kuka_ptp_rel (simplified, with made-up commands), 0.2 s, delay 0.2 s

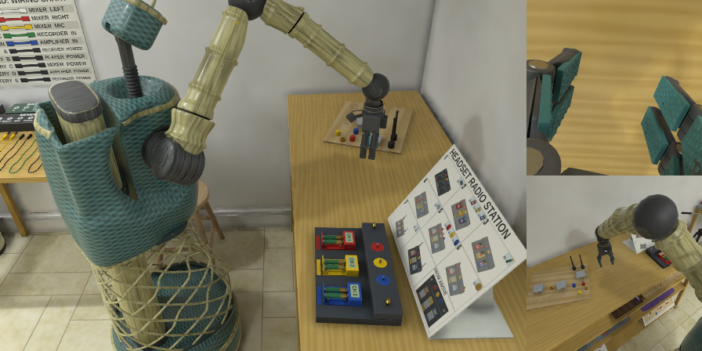R joints 143 -13 -31 105 35 -52 9, 701 -387 84, -1 -1 -100, 79 62 -1, 66. Torso joints 513. Base. Camera -296 -1299 901, 43 70 -57, 83 -55 -5

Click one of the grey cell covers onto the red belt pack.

PTP_REL {A1 -2.08, A2 0.10, A3 3.03, A4 -5.35, A5 -2.38, A6 -1.17, A7 6.55}
SET_torso({t1 2.0})
